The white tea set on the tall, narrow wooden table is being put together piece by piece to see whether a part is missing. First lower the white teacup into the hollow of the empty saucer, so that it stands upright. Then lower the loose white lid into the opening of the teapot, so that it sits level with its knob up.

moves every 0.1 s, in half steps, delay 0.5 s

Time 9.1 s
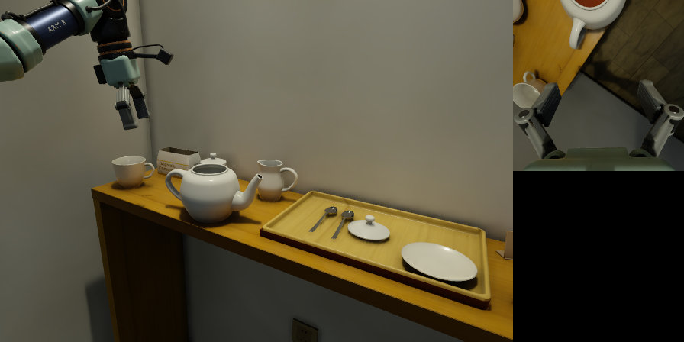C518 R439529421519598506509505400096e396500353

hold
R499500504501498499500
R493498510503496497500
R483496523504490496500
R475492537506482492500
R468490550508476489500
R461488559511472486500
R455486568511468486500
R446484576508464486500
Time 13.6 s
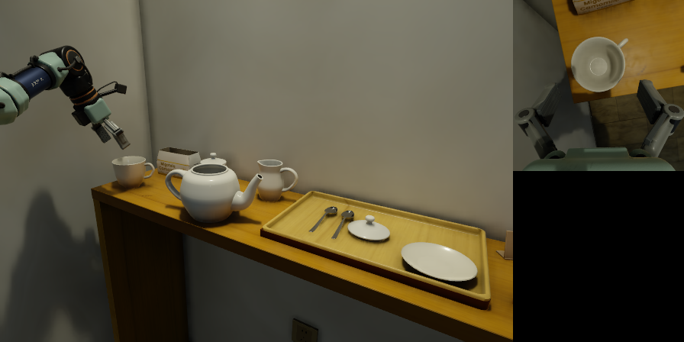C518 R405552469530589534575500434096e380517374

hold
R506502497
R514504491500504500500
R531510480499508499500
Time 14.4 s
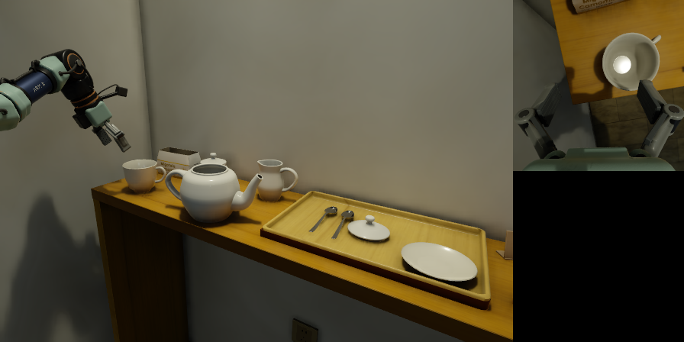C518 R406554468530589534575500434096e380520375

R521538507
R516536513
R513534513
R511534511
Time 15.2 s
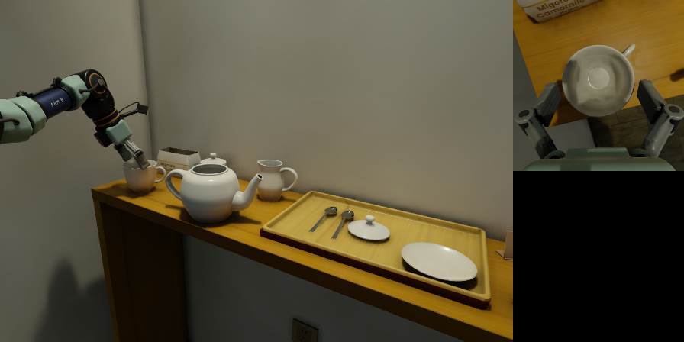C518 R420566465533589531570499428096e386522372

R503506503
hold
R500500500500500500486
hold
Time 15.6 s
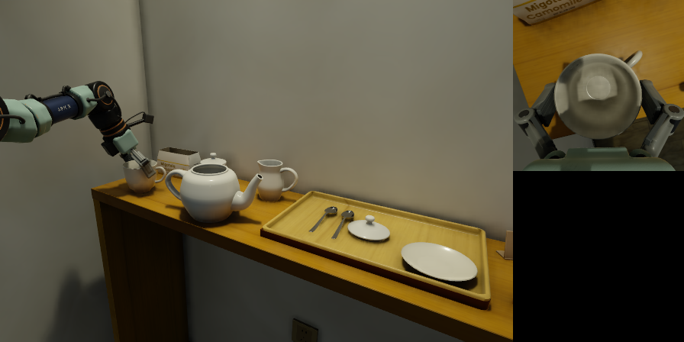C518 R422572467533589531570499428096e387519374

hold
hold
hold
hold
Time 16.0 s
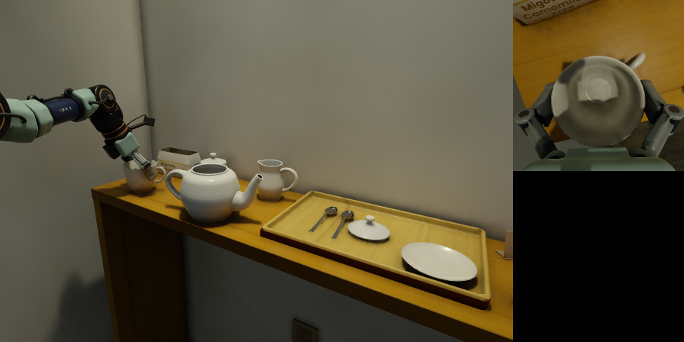C518 R422573468533589531570500428096e387519375

R500492500
R500478500500500500490
R503458500
R506440497500502500500
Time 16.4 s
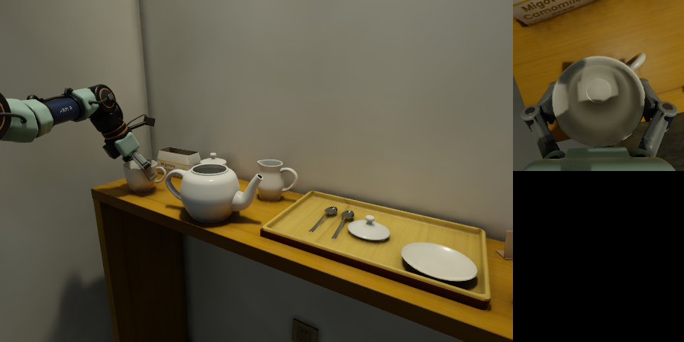C518 R422573468533589531570500428089e387519375

R517428486500504500500
R528420474500506500500
R541418465500506500500
R547416462500508500500
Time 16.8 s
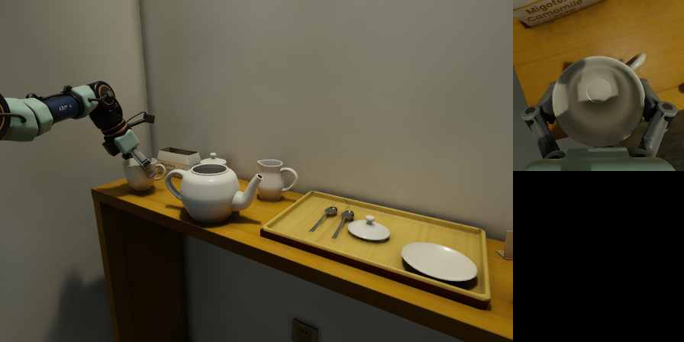C518 R422570468533589531570500428089e387519375

R552414456499508499500
R554420455497510500500
R556426452497510500500
R562432446500512500500
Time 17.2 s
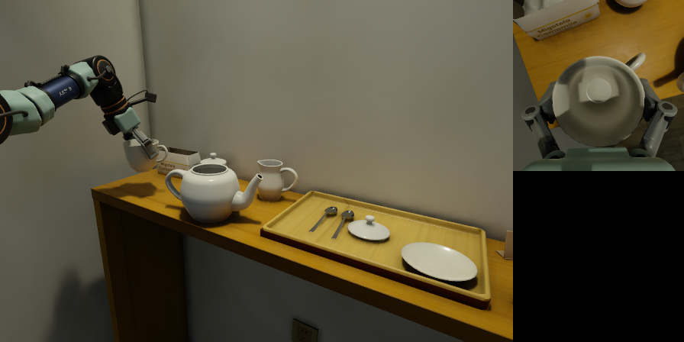C518 R427555464533589531568500426089e389520374

R569448439500514500500
R576470432497514500500
R580492431497514500500
R582504429499516499500
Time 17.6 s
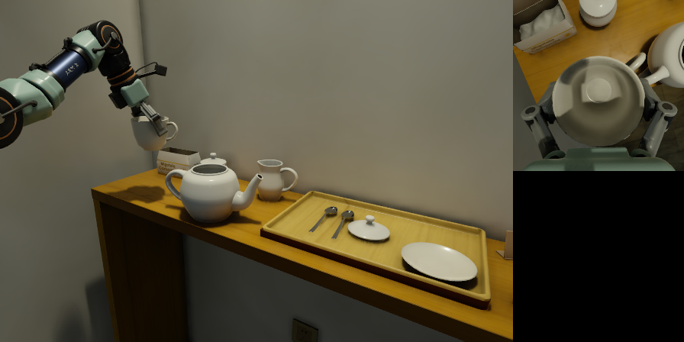C518 R437538455535589529563500423089e394519373

R578512431500516500500
R576516432500516500500
R568516440499512499500
R554512452499510499500
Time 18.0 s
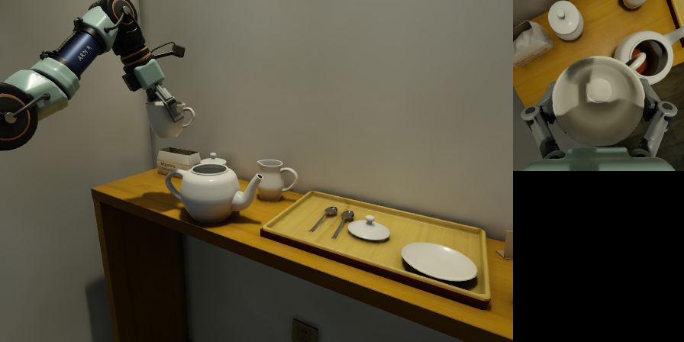C518 R452528442538589525556500417089e402518370

R537508466500508500500
R523506480
hold
R503500497499502499500
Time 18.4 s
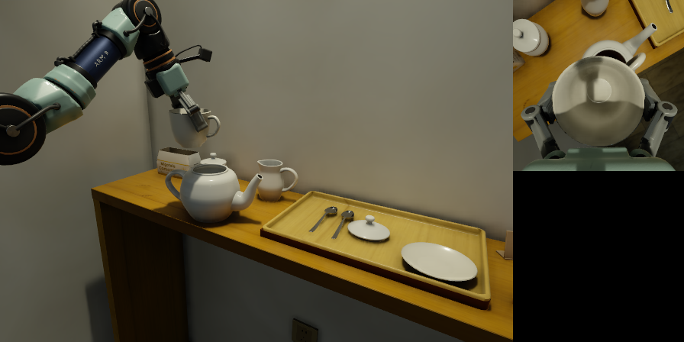C518 R469531428540589521546500411089e409521363

hold
hold
hold
B501494500
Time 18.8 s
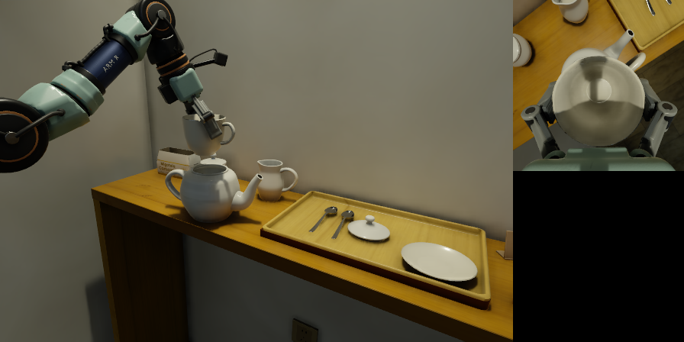C518 R476533422541589519543500410089e413523359

B503484500
B505473500
B507462500
B509452500
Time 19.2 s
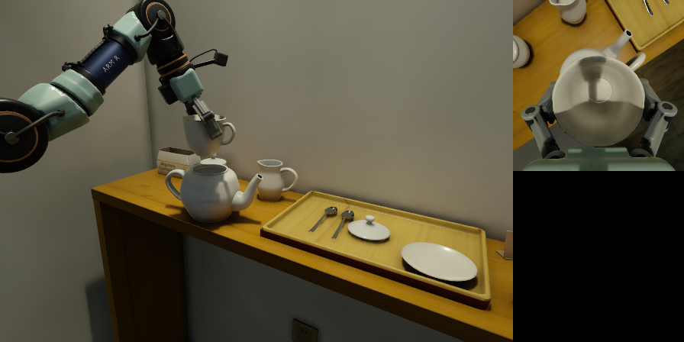C518 R476533421541589518542499409089e413523359

B510445500
B511440501
B512435501
B512434500
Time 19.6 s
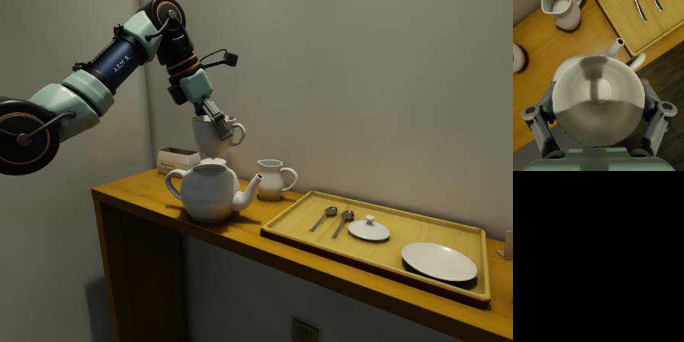C518 R483533418541589518542499409089e418523357

B512434500
B512436500
B512440500
B510446500
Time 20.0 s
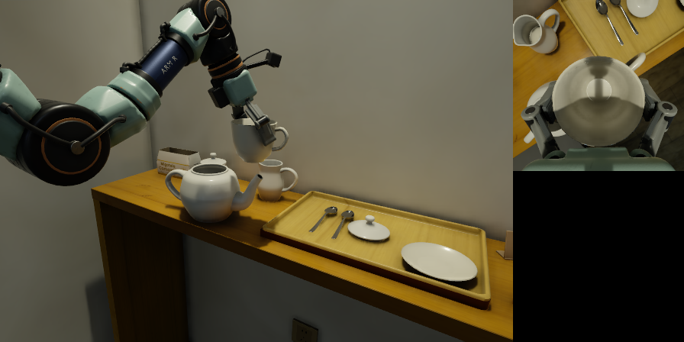C518 R506533409542589518542499409089e439523348

B509453501
B507462501
B505473500
B503483500
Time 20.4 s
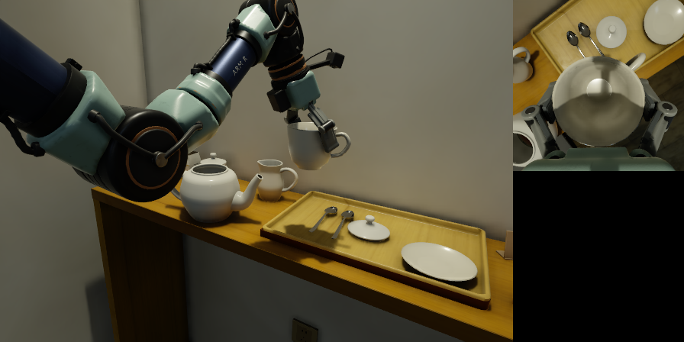C518 R529533399541589519542499409089e466523337

hold
hold
hold
hold
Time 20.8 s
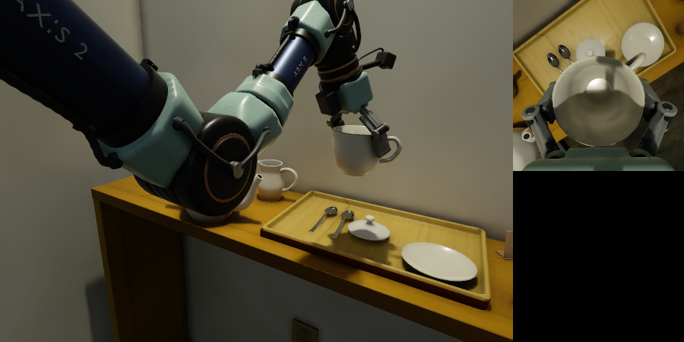C518 R549533391541589519542499409089e485523329

hold
R507506496
R517514492
R534526483
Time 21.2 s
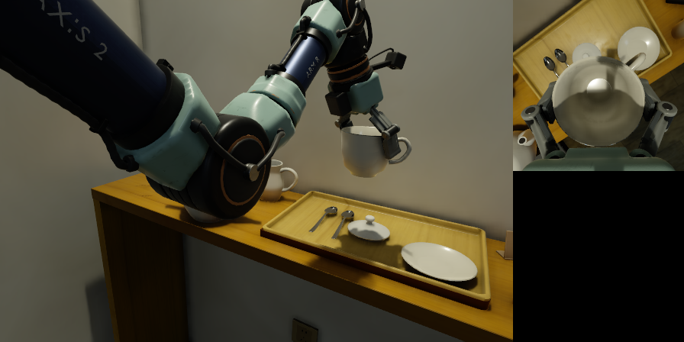C518 R552533390541589519542499409089e489523328

R547538476
R557546469
R562552466
R568554463
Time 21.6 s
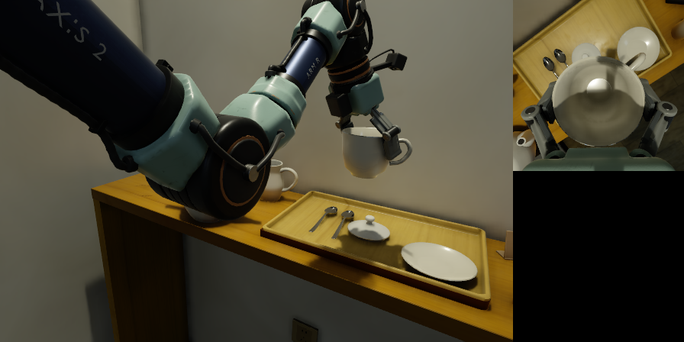C518 R553534389541589518542499409089e489523328

R568554463
R564554465
R559550466501500499500
R548546475
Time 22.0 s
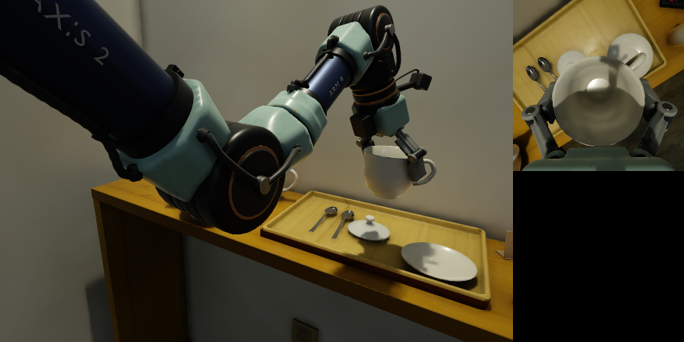C518 R563543384541589518542499409089e492524324

R535542482
R518540490
R508542494
R504536499
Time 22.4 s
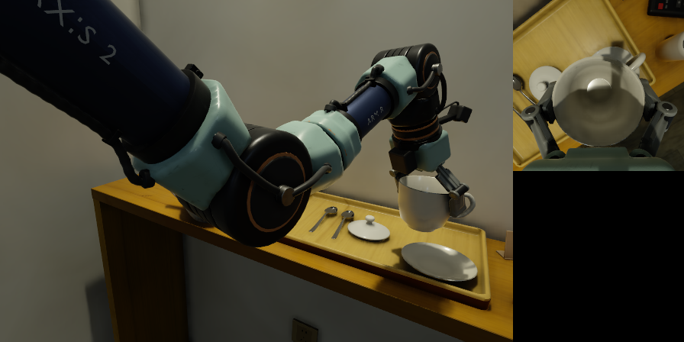C518 R577554377541589519542499409089e497524319

R501528499
R500522500
R500518500
R500508500
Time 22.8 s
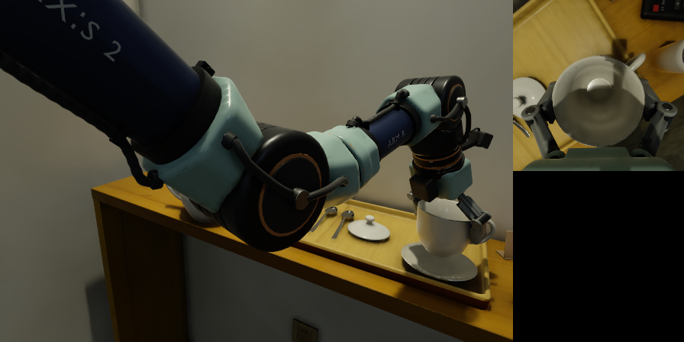C518 R584564374541589519542500409089e500523316

R500502500
hold
hold
R500502500501500501510
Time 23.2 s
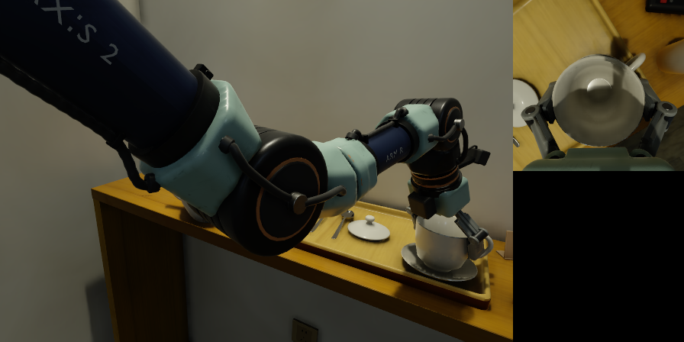C518 R584570373541589519542500409089e500524316

hold
hold
hold
hold
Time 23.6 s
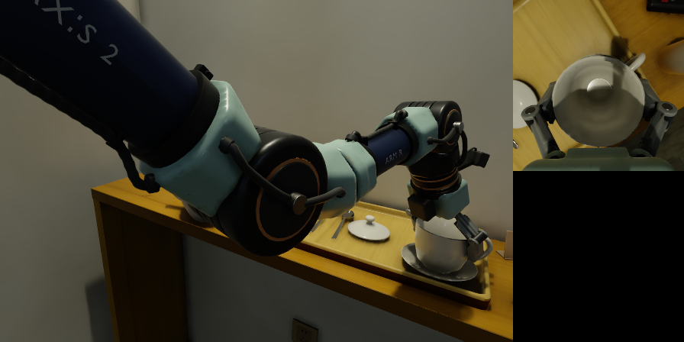C518 R584570374542589519542500409089e500524316

hold
R496492499
R490478496
R480460491
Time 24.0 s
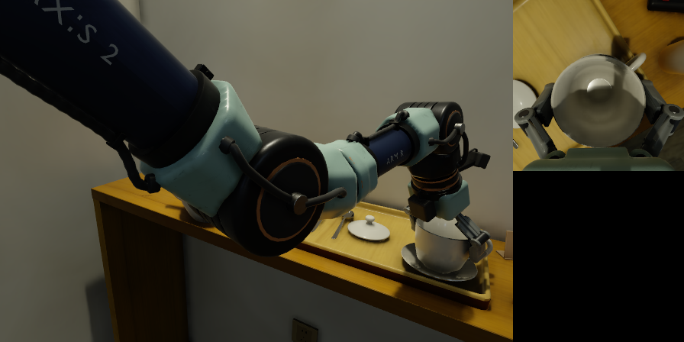C518 R584571374541589519542500409096e500524315

R470444490
R460432494
R452434508499496501500
R443460542497492503500
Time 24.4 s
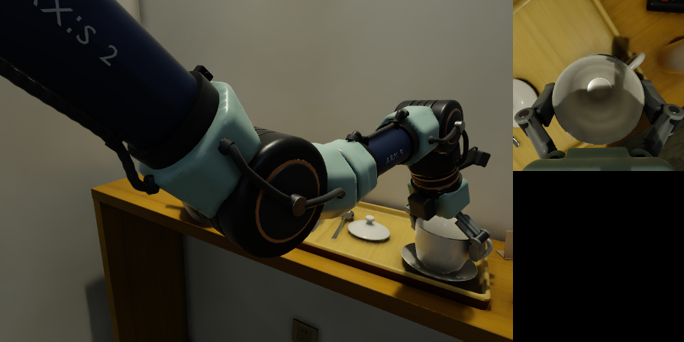C518 R583569373541589520542500409096e500524315

R438492573497486503500
R433510589497482503500
R435512588499482504460
R443510579500484503460
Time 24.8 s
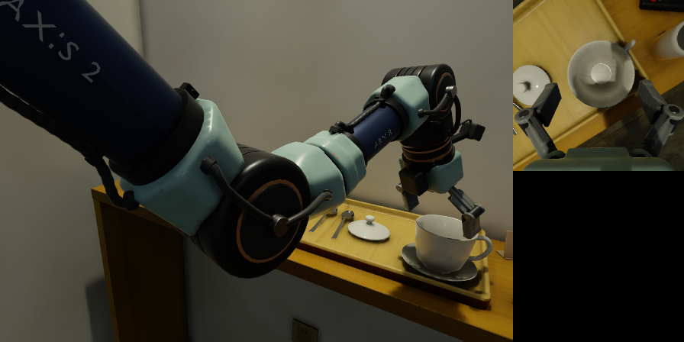C518 R577557372541589520543501410096e496527314

R453508564500486503460
R467506544500488503460
R480502528500492500460
R491502511
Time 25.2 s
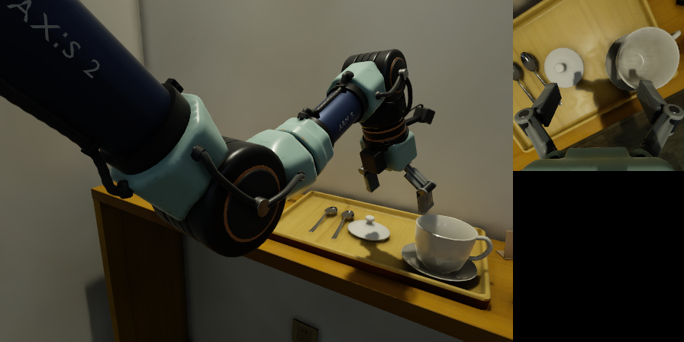C518 R563555386538590522552499415096e492527320

hold
hold
hold
R504506501
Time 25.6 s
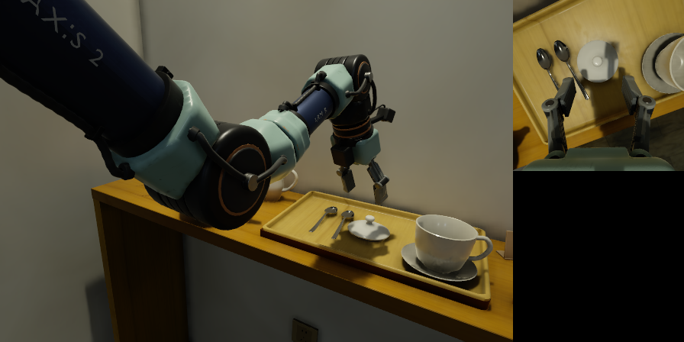C518 R554557399534591525560500420054e489524326

R511514503
R520526506
R525536509
R524542510
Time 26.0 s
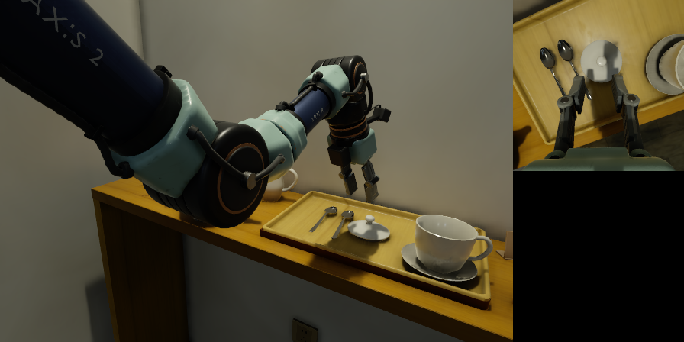C518 R553557400534591525560500420036e488524326

R520542511
R516538510
R514532509
R510526507
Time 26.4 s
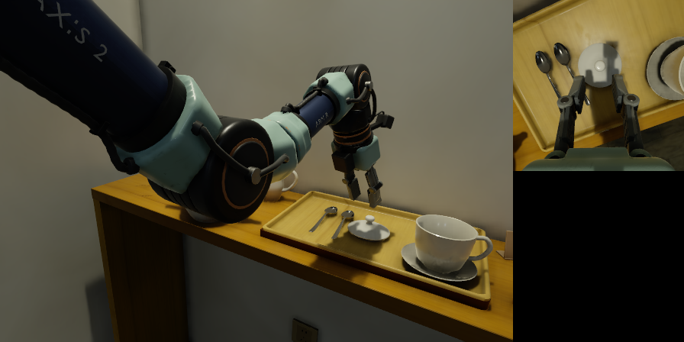C518 R556561400534591525560500420036e489523327

R506518506
R503508503
hold
hold
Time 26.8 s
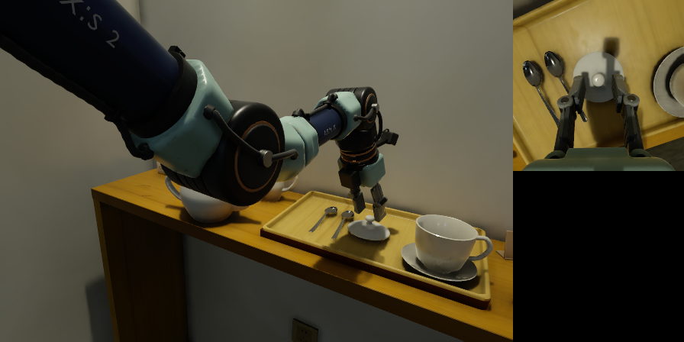C518 R560570403534591525560500420036e492519329

R500500500500500500477
hold
hold
hold
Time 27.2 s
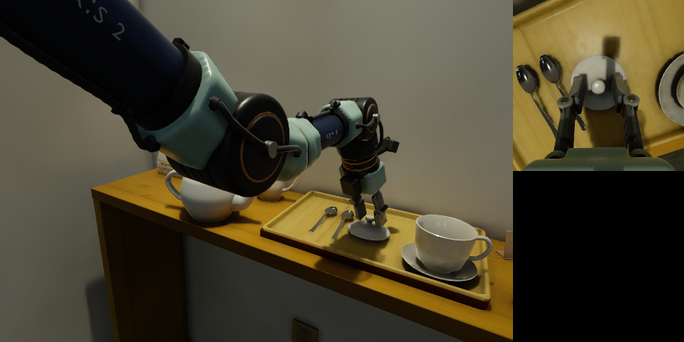C518 R562573404534591525560500420036e493518330

hold
hold
hold
R500500500500500500490
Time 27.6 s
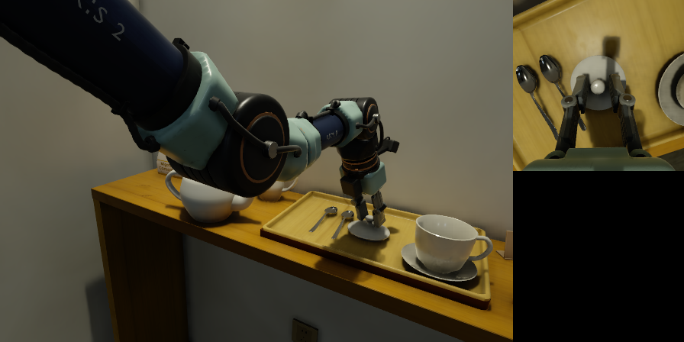C518 R562573404534591525560500420023e493518330

hold
hold
hold
hold
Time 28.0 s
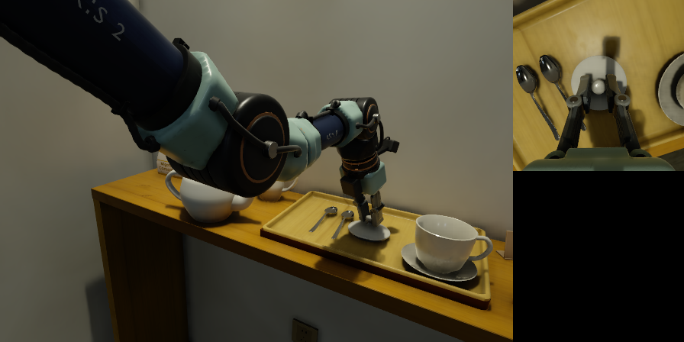C518 R562573404534591525560500420019e493518330

hold
hold
hold
R500490500
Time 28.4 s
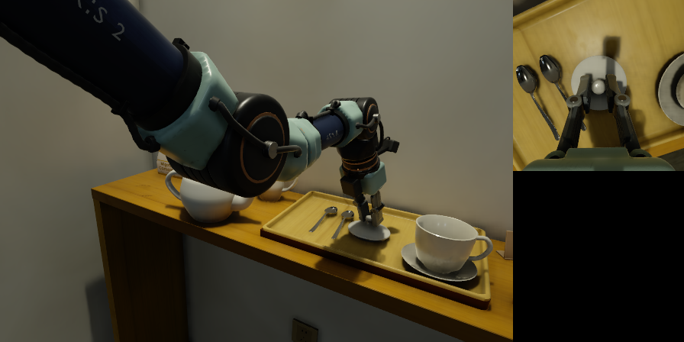C518 R562573404534591525560500420019e493518330

R500478500
R496456501
R487442504
R462438507500494500500
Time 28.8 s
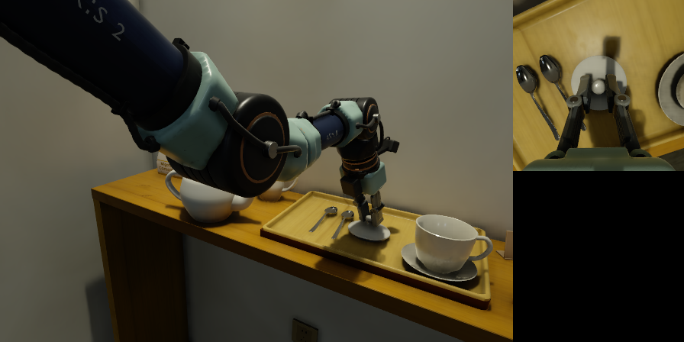C518 R562573404534591525560500420018e493518330

R436442510499490501500
R415444514499486501500
R409446517500486500500
R404446517500486500500
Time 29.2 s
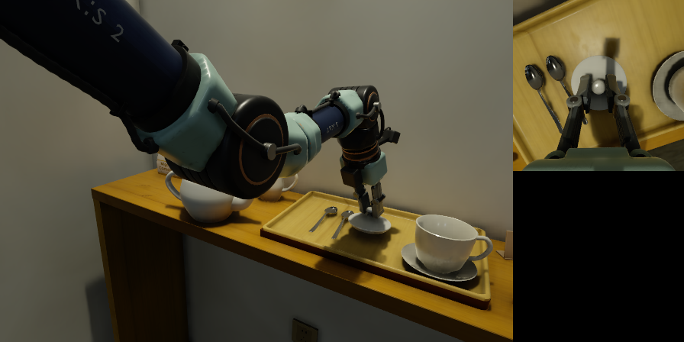C518 R561566404534590526560500420018e493518330

R402450515499486501500
R401452517499484501500
R401456517500484503500
R398462517500482503500
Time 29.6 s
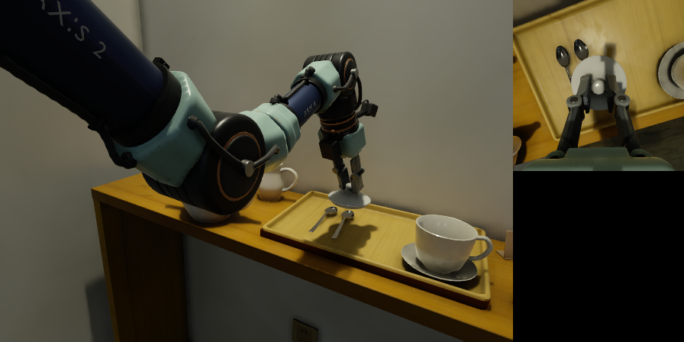C518 R547554406532590528566500425018e487522329

R397466518499482501500
R392476520499480501500
R391486518500478500500
R391494518500476500500
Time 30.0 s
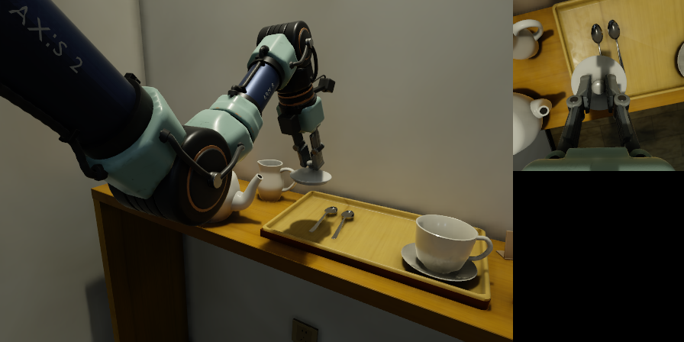C518 R527543409529590531574499432018e479526330

R392498517499476501500
R408500515500478503500
R425502513501484501500
R446502508500488500500
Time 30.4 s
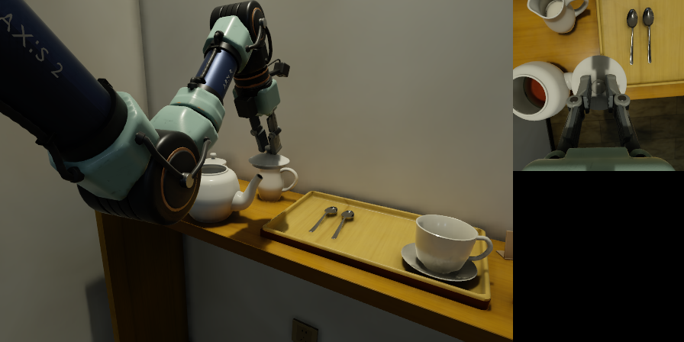C518 R505537412525591535582500443018e471527332

R466500506500492500500
R486500503
R494500500
hold
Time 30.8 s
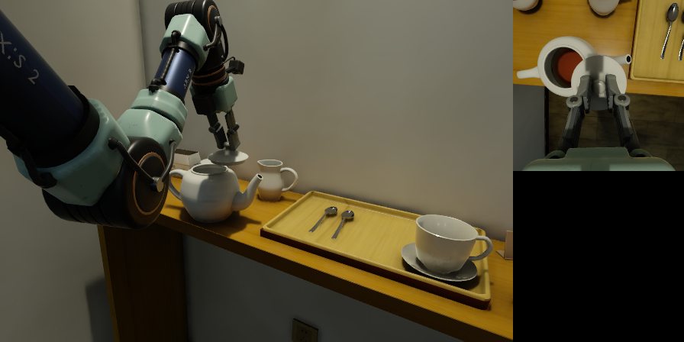C518 R486537415519591538589500455018e462529333

hold
R499502510
R494502523
R489502540
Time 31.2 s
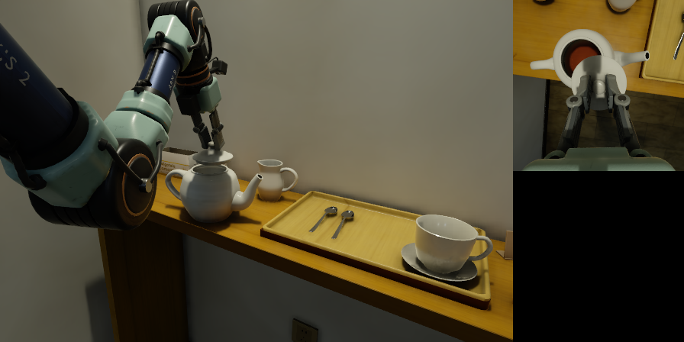C518 R478537416517591539592500461018e458530332

R486506551
R487514547
R490520533
R496524516
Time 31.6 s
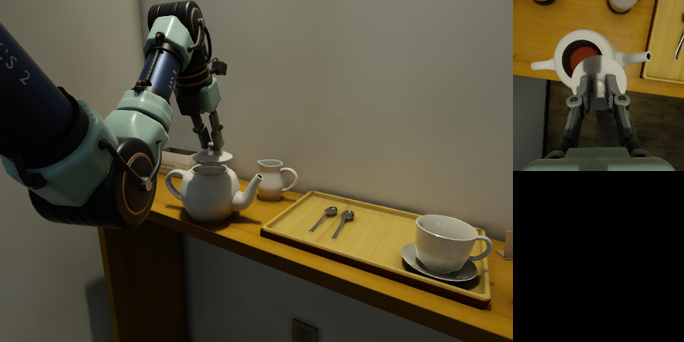C518 R478537417517591539592500461018e458530333

R500522506
R500522500
R499522499
R500522500
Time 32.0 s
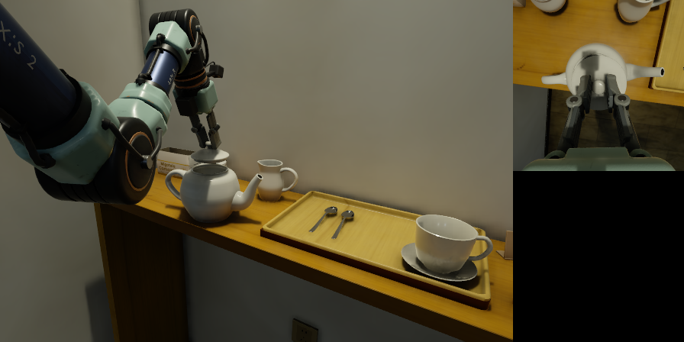C518 R475540426517591538592499460018e457525338

R500518500
hold
hold
R500504500499500501515
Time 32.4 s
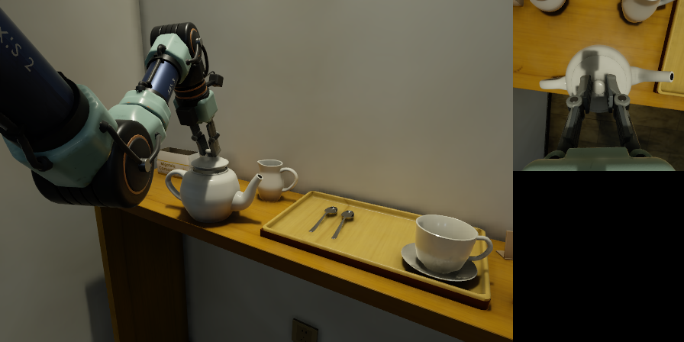C518 R475544427517591539592500461018e457526337

hold
hold
hold
R500498500
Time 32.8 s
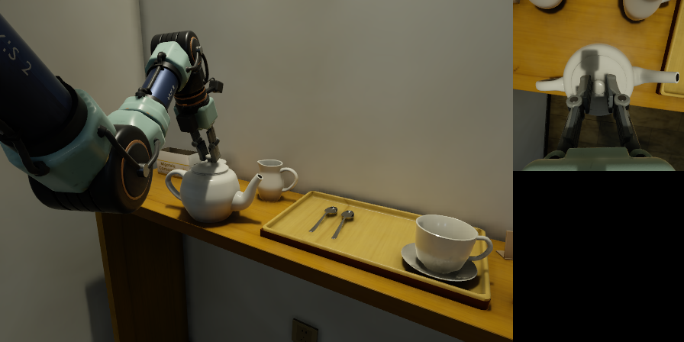C518 R475547427517590539592500461018e457527336

hold
R500498500
R499490496
R496478490
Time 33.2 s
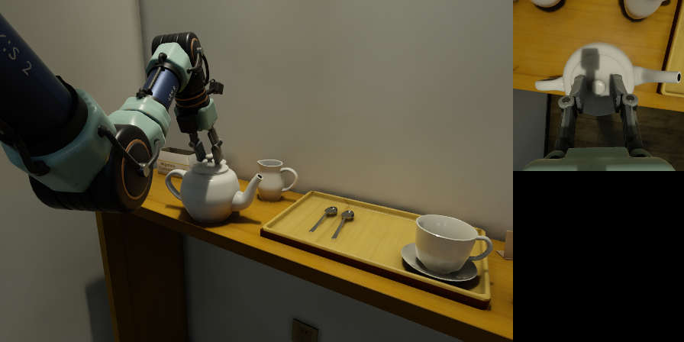C518 R475548427516591538592500461034e457527336

R492464480
R489450472501500499540
R482442459507504496540
R476438448516508493540
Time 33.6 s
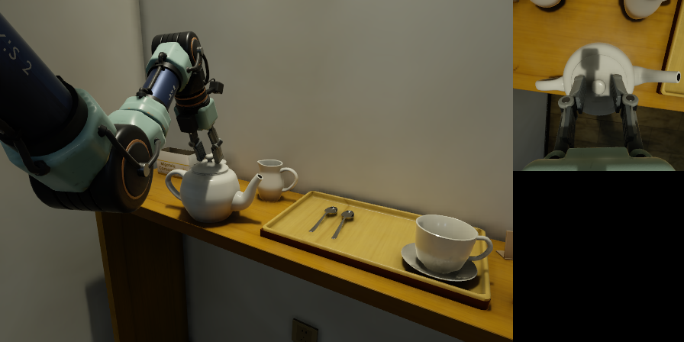C518 R475547427516591538592500461034e457527336

R473442442516510493540
R477450446513508493537
R484464465508506494500
R490478476506504497500
